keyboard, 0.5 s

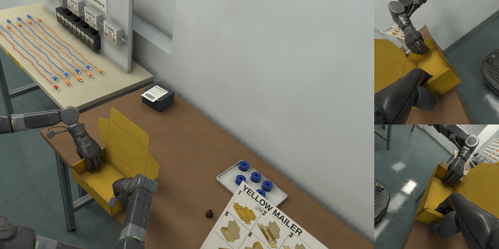R -107 1136 836, -3 100 2, -62 -4 78, 10, tips 15 28 124, 21 52 126, 4 53 126, -13 56 121, -28 57 110. L -260 1155 1009, 4 100 -3, -74 5 67, 3, tips 15 -40 123, 21 -58 124, 4 -58 125, -12 -59 121, -27 -60 109. Base. Camera 1171, 8 66 75, 99 -12 0

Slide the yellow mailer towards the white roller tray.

R> a2 r11 s5 x10 thumb 4 31 -15 index -2 -16 -8 middle 1 -10 -4 ring 1 -5 -2 little 1 0 -1 L> r11 s3 e1 x3
